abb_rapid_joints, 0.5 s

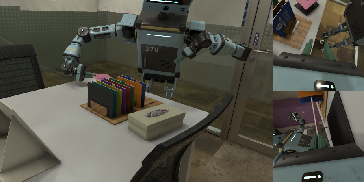R joints 82 78 -101 78 -2 86 -51, 356 -402 85, 1 99 -12, 10 -12 -99, 3. L joints 94 64 -59 128 -58 73 -49, 349 155 262, -23 -67 -71, -94 33 -1, 39. Torso joints 406. Base. Camera 1843 225 576, -92 -20 -34, -23 97 7
T_ROB_R: MoveAbsJ [82.3,78.5,-101.5,77.6,-2.2,85.8,-51.3], vmax, fine, tool0;
T_ROB_R: g_MoveTo 3.3;
T_ROB_L: MoveAbsJ [94.1,64.0,-59.3,127.8,-58.5,73.3,-49.3], vmax, fine, tool0;
T_ROB_L: g_MoveTo 38.8;
Set_torso [405.7];
Set_base [0.0,0.0,0.0];

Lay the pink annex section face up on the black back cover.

T_ROB_R: MoveAbsJ [80.6,77.1,-101.5,76.0,-2.7,84.6,-54.5], vmax, fine, tool0;
T_ROB_R: g_MoveTo 0.2;
T_ROB_L: MoveAbsJ [94.1,64.1,-59.3,127.8,-58.5,73.3,-49.3], vmax, fine, tool0;
Set_base [0.0,-0.2,0.0];
